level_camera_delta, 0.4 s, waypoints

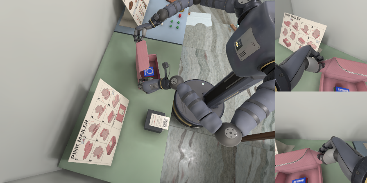R 5 782 689, -27 70 -66, -94 -3 34, 0, tips 15 38 124, 20 50 125, 4 51 126, -12 51 122, -28 49 109. L 29 783 398, -39 70 60, 86 3 51, 0, tips 15 -37 124, 21 -49 125, 4 -51 125, -13 -52 123, -28 -49 109. Base. Camera 973, 1 92 39, 100 -1 0

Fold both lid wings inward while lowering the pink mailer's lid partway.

R510502495492530503500t501519492i499490496m501493497r500495498l500500500 L510502508507471504501t503481493i499511495m500503499r500505498l500500500 B500500500
